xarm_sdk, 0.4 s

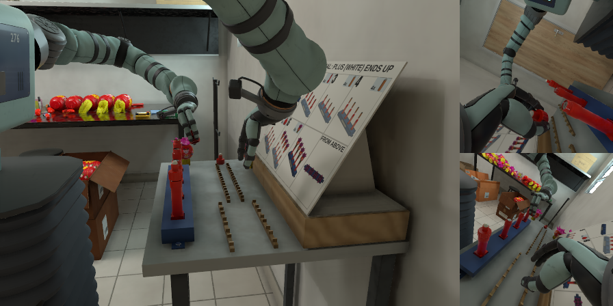R 520 -70 932, -24 1 -97, 4 100 0, 30, tips 13 18 105, 18 60 105, 4 61 105. L 430 146 924, 24 -52 -82, 9 85 -52, 18, tips 13 -22 104, 18 -52 106, 3 -54 105. Base. Camera 405 -629 1107, 14 95 -28, 99 -15 0
right.set_servo_cartesian([519.9, -69.6, 932.1, -179.8, -13.7, 177.4])
right.set_gripper_position(321)
right.move_thumb(13.0, 17.6, 104.5)
right.move_index(18.1, 60.5, 105.3)
right.move_middle(3.9, 60.8, 105.4)
left.set_servo_cartesian([430.0, 145.6, 924.2, -147.5, 14.4, -177.0])
left.set_gripper_position(192)
left.move_thumb(12.6, -22.1, 104.3)
left.move_index(18.1, -52.0, 105.8)
left.move_middle(2.9, -54.0, 105.2)
base.move(0.0, 0.0, 0.0)

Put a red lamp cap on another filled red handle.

right.set_servo_cartesian([519.9, -69.7, 932.0, -179.9, -13.7, 177.4])
right.set_gripper_position(320)
right.move_thumb(13.1, 17.0, 104.6)
right.move_index(18.1, 60.0, 105.4)
right.move_middle(3.9, 60.4, 105.4)
left.set_servo_cartesian([403.5, 80.5, 935.8, -171.7, 5.4, -200.7])
left.set_gripper_position(36)
left.move_thumb(13.7, -33.6, 101.4)
left.move_index(17.3, -43.8, 103.3)
left.move_middle(3.3, -51.5, 103.9)
base.move(-0.1, -0.1, 0.0)
